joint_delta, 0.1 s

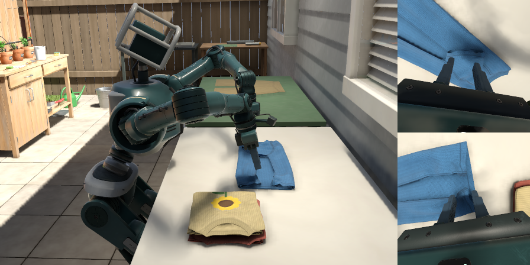R joints 123 46 -117 122 -87 72 -108, 430 -175 881, 27 -1 -96, 0 -100 1, 33. L joints 122 34 -112 111 -70 76 -87, 415 111 900, 8 -1 -100, -37 93 -4, 40. Torso joints 248. Base. Camera 355 -1453 1387, -9 95 -30, 100 8 -3

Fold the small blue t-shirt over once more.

R505509499519493500512503 L506476496475513498578500 B500500500
